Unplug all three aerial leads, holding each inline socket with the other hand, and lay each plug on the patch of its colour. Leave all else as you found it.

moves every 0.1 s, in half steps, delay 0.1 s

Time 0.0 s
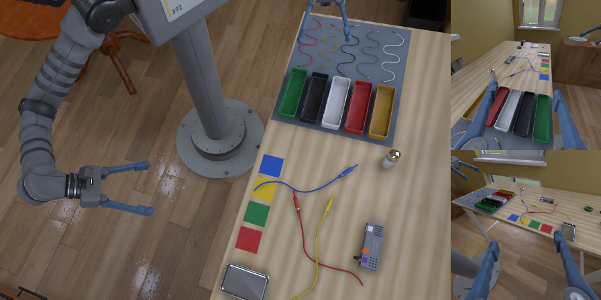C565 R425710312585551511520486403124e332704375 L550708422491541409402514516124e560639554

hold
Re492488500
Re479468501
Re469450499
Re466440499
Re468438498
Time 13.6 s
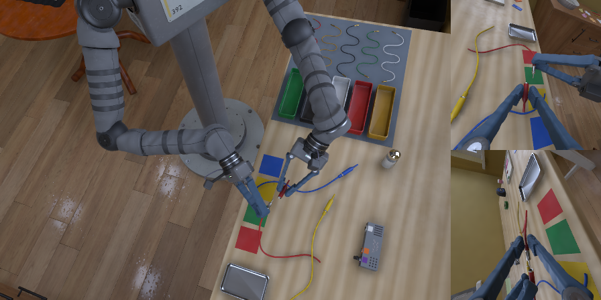C565 R499748300549547427452585523007e384721358 L516751317454571446415482550011e531711434

R491484476498470532500 L538536450488470476500
R491490476499470534500 L538540453486472477500
R491496476499470534500 L531544463489478480500
R492500477499470534500 L520544475493484487500
R491502476499470534500 L512540486
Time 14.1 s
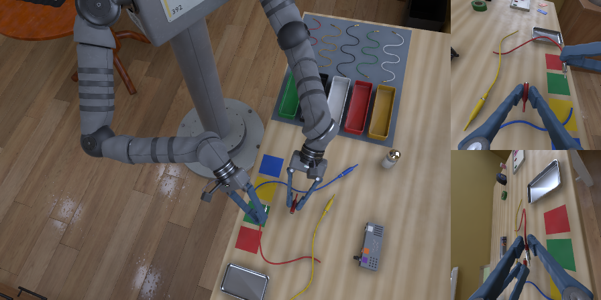C565 R498746296551557436431572509007e381710350 L523759309474572435407498536011e529712434

R492506477499468534500 L504530496
R492506477499468534500 L501522499499498499513
R492508477498468532500
R491508476498470532500
R489508477499470534500
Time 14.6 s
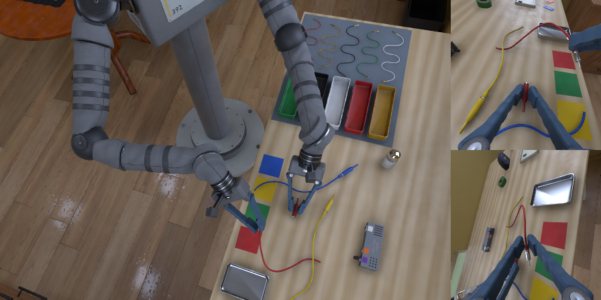C565 R496748291549569447415552490007e382699343 L523764307477571434405500533011e526713433

R491508479499470534500
R492508480499470534500
R491512479498470532500
R491514479498470532500
R491520479498470532500 L501498501
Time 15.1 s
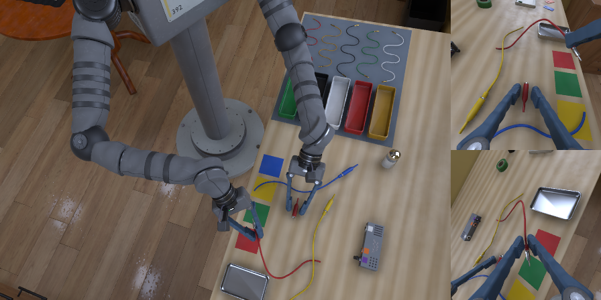C565 R494750286542579456410530469007e387692339 L523764307477571434405500533024e526713433

R493528481499470534500 L501488504
R492536483498470532500 L508474512501502499500
R493542484496472531500 L530462526506504497500
R492548486496476528500 L558460544514506495506e550484518
R496546490498482521500 L585470560520508492500e560474517
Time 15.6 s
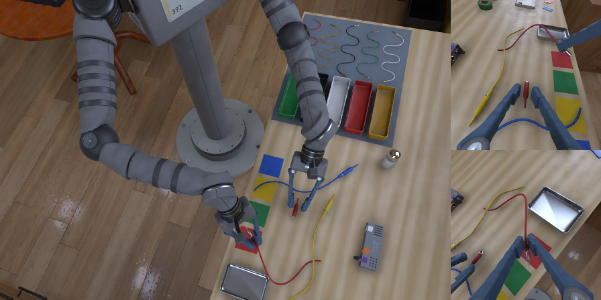C565 R492758281529588463415506447007e397690338 L528759311477574436406501534024e531713436

R496542493500488514500 L599486569524510491500e562468516
R497534497 L607496572526512489500
R499524499500498503514 L611502574527514488500
R501514499 L611500574527514488500
L608502574527512488500
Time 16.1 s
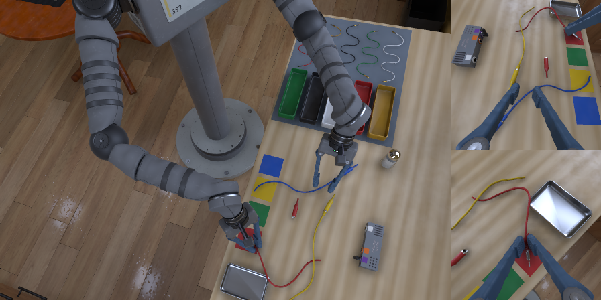C565 R492765280526590464418500442007e401691339 L550757327479586453409501542030e543706439

R500502500 L601500569526510489500
L590500560523510489500
L570502547517508492500
L547502532511506495500
L526500516
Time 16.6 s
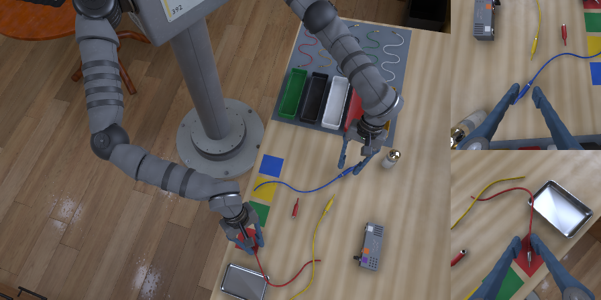C565 R492765280525590464418500442021e401691339 L567757339482593467412500548030e548699438

L513500507504502499500
hold
hold
hold
R499492501 L494512494
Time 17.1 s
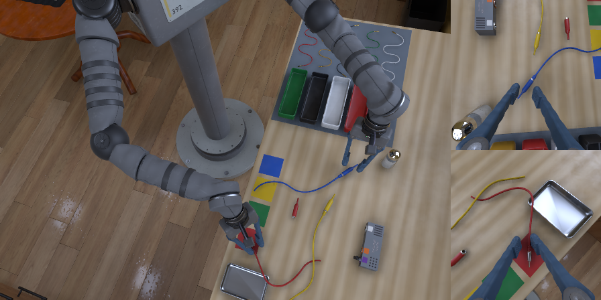C565 R492765280525590464418500442021e401691339 L570758341483594469413500549030e548697437

R496480504 L492526488
R496462507 L489538486
R493452510 L492538486
R496454510 L493532490
R496464507 L496522493
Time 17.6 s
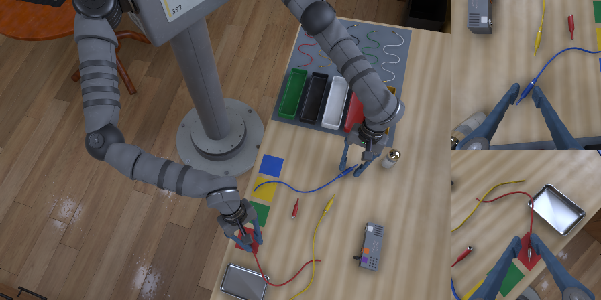C565 R491758282526590464418500443021e397689337 L568764338482594470413499549030e545696433

hold
R500492503
L500504500
L500504500500498500470
hold
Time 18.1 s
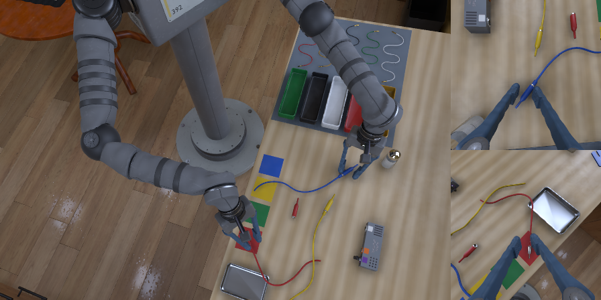C565 R490755282526590464418500443021e397688337 L568765338482594469413500549030e544696433

hold
hold
hold
hold
hold
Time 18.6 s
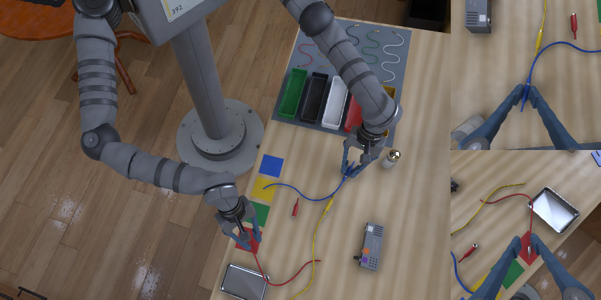C565 R490755282525590464418500443021e397688337 L568765337483594469413500549011e544696433

hold
R501500501 L500502500
R507498507499504496500 L499490501
R515498516499508490500 L496474504501502501500
R526498530499516482500 L478452515504508504500
R534496542499522476500 L458436531508516509500
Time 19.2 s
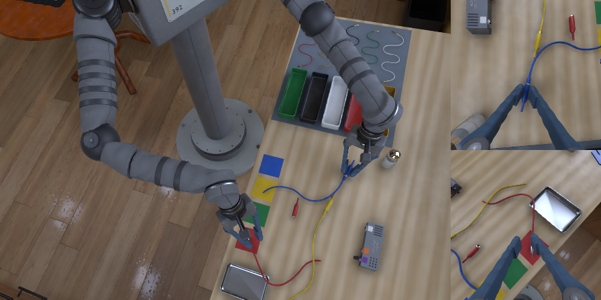C565 R492755284527589463417503445021e396688337 L567763338482594470413500549011e545696434

R542496553499528470500 L441440545511524512500
R548494556499530467500 L434454552514526515500
R549496558500530465500 L444472545512522513500
R549494558500530465500 L460482533511516512500
R548494559498532466500 L478490518
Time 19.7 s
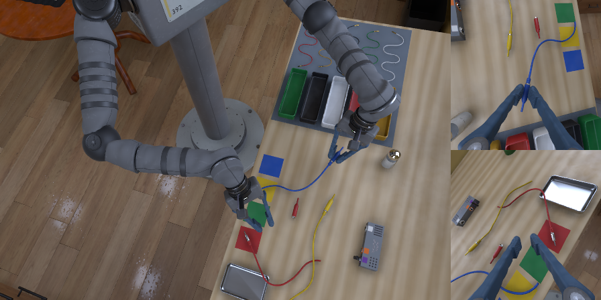C565 R501754296538581456410523463021e394693339 L555753347472594480422489561011e548700438

R548494559499532467500
R551494559498532466500 L496498501501502501500
R548492556498532466500
R549494558500530465500
R547494558500530465500
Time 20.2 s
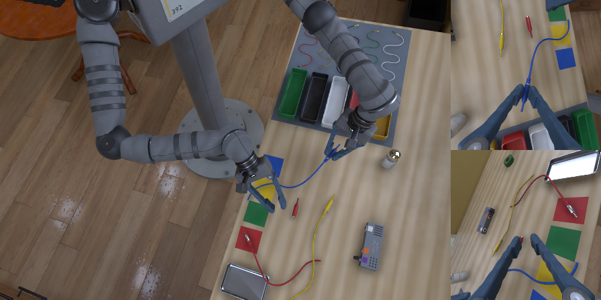C565 R511753308546570445412545485021e398703344 L553751348469593483424486563011e547699438

R547494558498532466500
R548494559498532466500
R548494559498532466500
R547494558498532466500
R545494556498532466500
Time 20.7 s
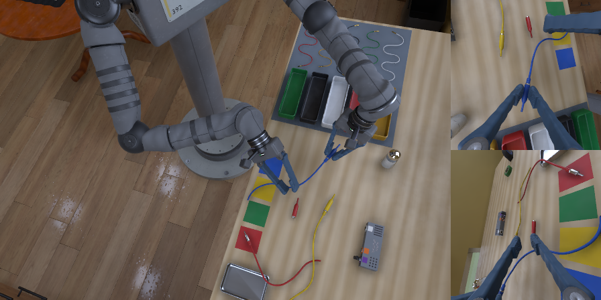C565 R522751321548558434426567504021e406717354 L553751348469593483424486563011e547699438

R545494556498532466500e561550567
R545494559498532466500e563544570
R545492559498532466500
R547494561498532466500
R544494558498530466500
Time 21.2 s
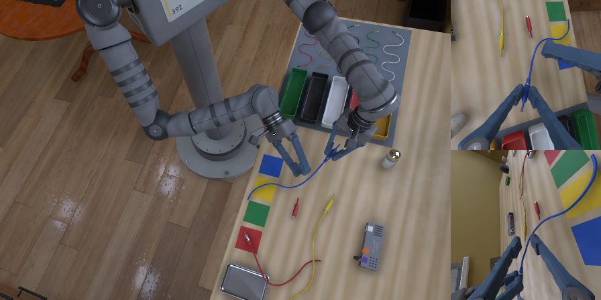C565 R532750334544546423448583520021e419727369 L553751348469593483424486563011e547699438

R544494555498530469500
R538494549498526472500
R530494540498522477500
R520498530499514484500
R511498517500508492500 L500500500
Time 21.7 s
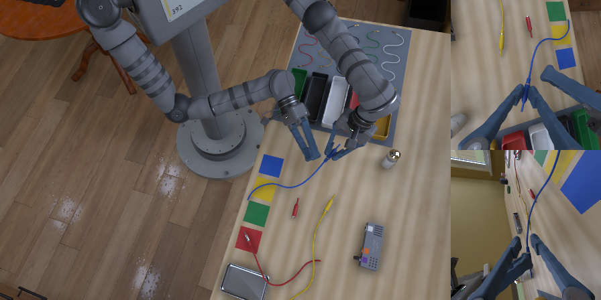C565 R540748345536536414472592527021e433732387 L553751348469593483424486563011e547699438

hold
hold
hold
R510506490500494500500
R519512482501490499500
R526516475501490499500
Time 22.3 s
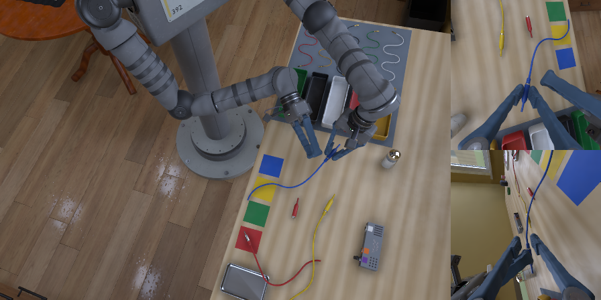C565 R541748346536536414475593528021e436732390 L553751348469593483424486563011e547699438

R529516475501490499500
R525512482
R517508486
R510504493
hold
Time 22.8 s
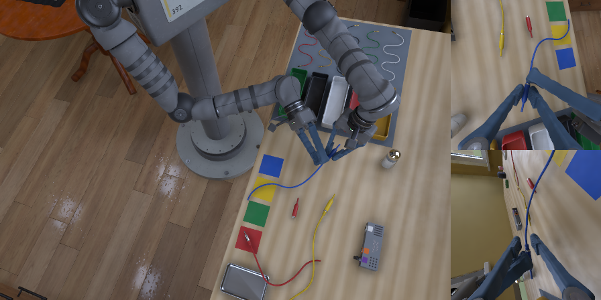C565 R547751341541536416474593527021e437729385 L553752348469593483424486563011e547699438

hold
R500500500500500500478
hold
hold
hold
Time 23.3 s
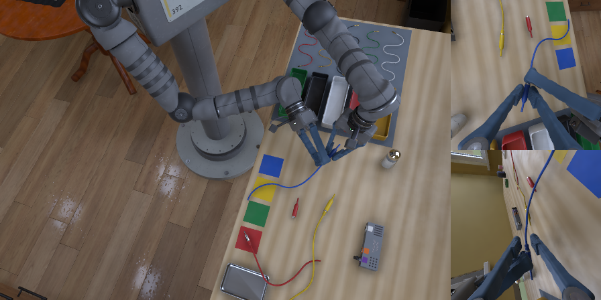C565 R547752341541536416474593527014e438729385 L553751348469593483424486563011e547699438

hold
hold
L500500500499502499500
L500500500500508500500
R499500499 L500500500499514501500
R493500493 L500500500499512501500
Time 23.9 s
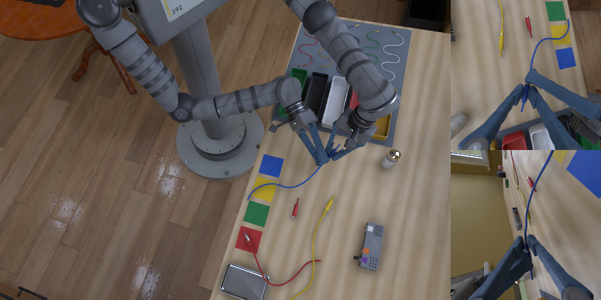C565 R547752341541536416474593527007e438729385 L553751348469593483425486564011e547699438

R485500487e483500483 L499500501499508501500
R477500478
R470502468
R464502459
R462502457
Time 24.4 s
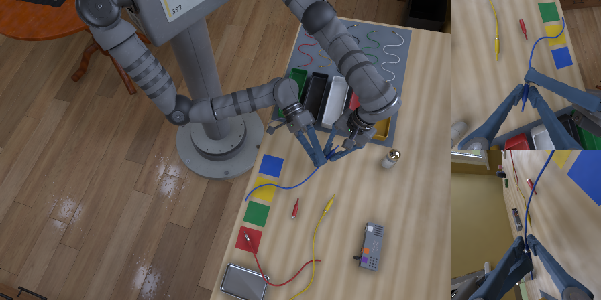C565 R545752339542536417474593527007e435729383 L552751347466593484429486569011e547698437

R464502459
R475502471
hold
hold
hold
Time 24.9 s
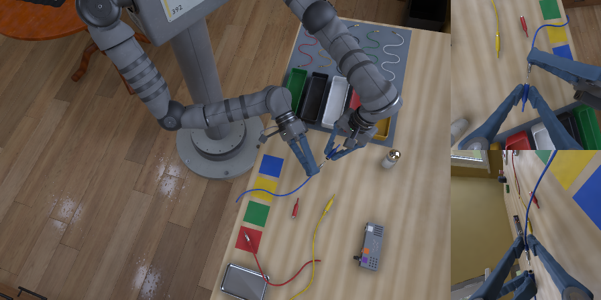C565 R539752332541536416474593527007e429730379 L553751348467593484429486569011e547698437

hold
R499498501500496503500 L509506495497500497500
R499494501500490508500 L520514489494500494500
R496488501498482516500 L536528480490498490500
R497484503498476524500 L547540474486498488500
R497482503498472530500 L547548474485498487500
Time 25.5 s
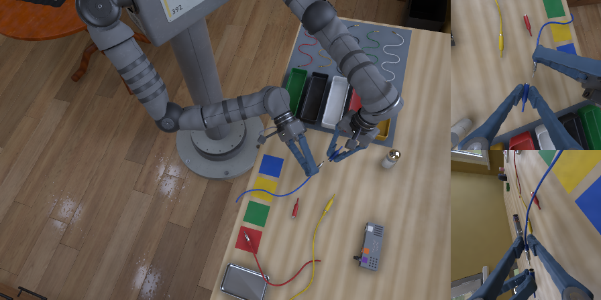C565 R538751333543537418468592525007e427729376 L556754347469593482428490569011e547698436

R497480503499468531500e476468446 L539548480486498488500
R494480503499468531500e475464444 L523544486
R494480503499468531500 L510536493
R496480504498468532500 L503526497
R496480504498466532500 L501518499499500499513
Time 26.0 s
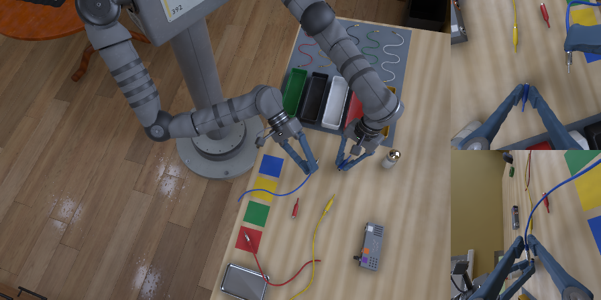C565 R537747333551547428444582513007e422723366 L563763343475594475427499569011e545698436

R496480504498466532500
R494480503498468532500 L500504500
R493482504498468532500
R489484505498468532500
R484490507501468533500
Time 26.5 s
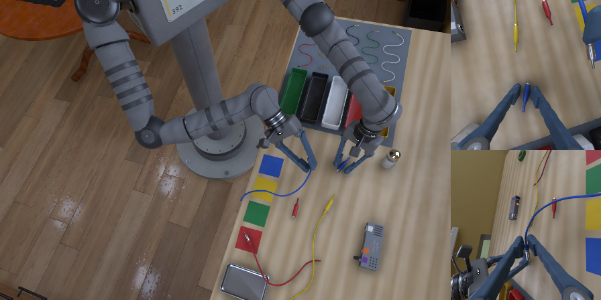C565 R536743334555558440425566495007e419715356 L564765343476594474427500569023e545699436

R480494508501468533500
R473502509501468533500
R466508510498468532500 L499500501
R461514512498468532500 L501490504
R457518513498468532500 L503476503500498500500
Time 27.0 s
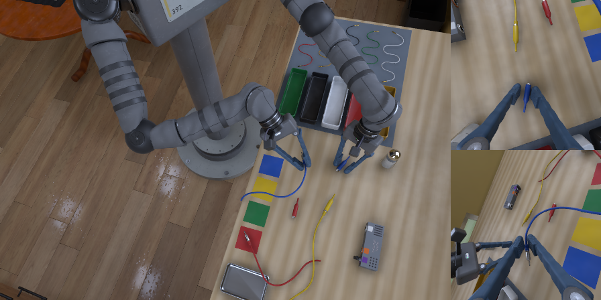C565 R531742336553570452415546474007e416706349 L564765343476594474427500569024e545699436

R456520514498468532500 L499458487494490503500
R454522513499468534500 L490452469490480507504
R456524514499466534500 L479464449486472508500
R457530513499468534500 L473482437484468509500
R461538512499468531500 L466494430481464509500e486514497
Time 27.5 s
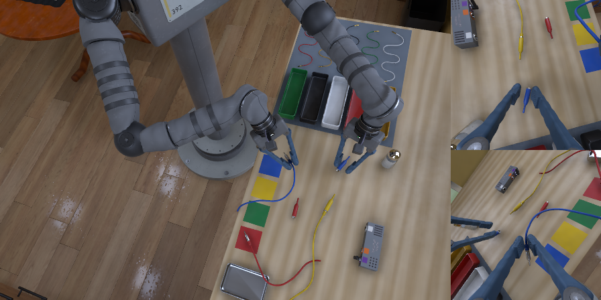C565 R521747339543582463416522450007e411699344 L562758337477591466419502559024e545700437

R466550510499468531500 L465498428480464511500
R472558508498470530500 L465498428478464512500
R476562506498474527500 L467498427478464512500
R483560505499480520500 L469498433481466509500
R490552504500488514500 L472498441483470508500
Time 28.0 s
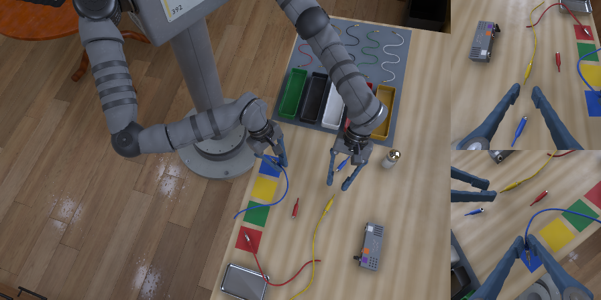C565 R514757341533590470426505433007e411699343 L555757323480584449408501538028e542703436

R494538503 L480498456486476505500
R499526501500498503514 L487500469490484504500
hold
R500506500 L496500493497496500500
R500502500
